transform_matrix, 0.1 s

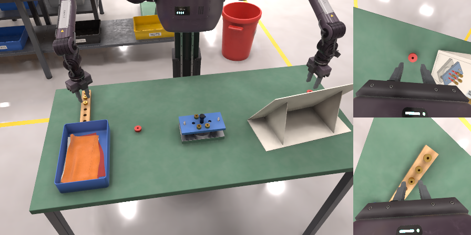R 243 -515 920, 0 0 -100, -72 70 0, 33. L 206 605 935, 0 0 -100, 96 28 0, 46. Base. Camera 1329 -88 1872, -70 1 -72, 3 100 -1
right matrix: -0.696 -0.718 0.004 0.243 -0.718 0.696 0.002 -0.515 -0.004 -0.002 -1.000 0.920; gripper: 0.033
left matrix: -0.277 0.961 -0.003 0.206 0.961 0.277 -0.002 0.605 -0.002 -0.003 -1.000 0.935; gripper: 0.046
base: 0.000 0.000 0.000

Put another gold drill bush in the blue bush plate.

right matrix: -0.696 -0.718 0.004 0.245 -0.718 0.696 0.002 -0.515 -0.004 -0.002 -1.000 0.915
left matrix: -0.277 0.961 -0.003 0.206 0.961 0.277 -0.002 0.605 -0.001 -0.003 -1.000 0.935
base: 0.000 0.000 -0.001
